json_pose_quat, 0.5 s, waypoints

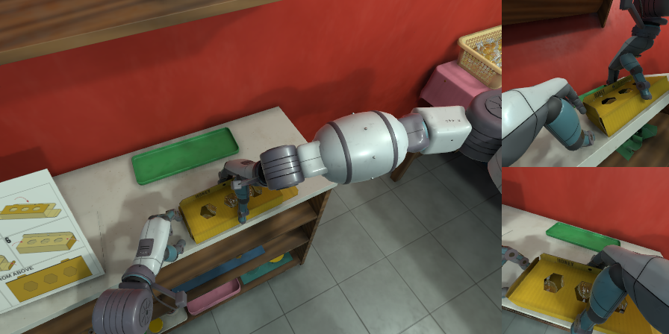R 800 59 38, -5 34 -94, 99 -12 -10, 97, tips 16 -13 151, 30 103 155, 7 106 154. L 782 223 42, 35 -44 -83, -81 31 -50, 26, tips 21 -26 153, 22 -92 155, 9 -54 93. Base. Camera 397 222 782, 51 -29 -81, -51 -86 -1
{"right": {"position": [0.800, 0.059, 0.038], "rotation": [0.149, -0.744, -0.645, -0.093], "gripper": 0.097, "thumb": [0.016, -0.013, 0.151], "index": [0.030, 0.103, 0.155], "middle": [0.007, 0.106, 0.154]}, "left": {"position": [0.782, 0.223, 0.042], "rotation": [0.033, -0.511, 0.809, -0.289], "gripper": 0.026, "thumb": [0.021, -0.026, 0.153], "index": [0.022, -0.092, 0.155], "middle": [0.009, -0.054, 0.093]}, "base": [0.000, 0.000, 0.000]}

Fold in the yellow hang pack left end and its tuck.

{"right": {"position": [0.801, 0.060, 0.030], "rotation": [0.145, -0.742, -0.648, -0.095], "gripper": 0.083, "thumb": [0.014, 0.014, 0.154], "index": [0.030, 0.083, 0.153], "middle": [0.007, 0.096, 0.153]}, "left": {"position": [0.787, 0.219, 0.055], "rotation": [0.002, -0.430, 0.855, -0.289], "gripper": 0.024, "index": [0.022, -0.087, 0.154]}}
